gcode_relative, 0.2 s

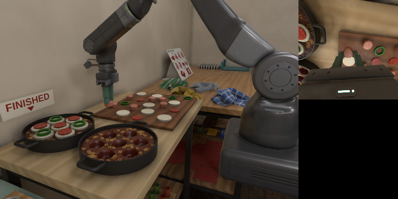R 647 -55 75, 0 0 -100, 21 -98 0, 34. Base. Camera 140 616 320, 41 -87 -29, -91 -42 -1

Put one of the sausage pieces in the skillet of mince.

G91 G1 X-26.3 Y30.7 Z11.0 A0.0 B0.0 C0.0 S33.2
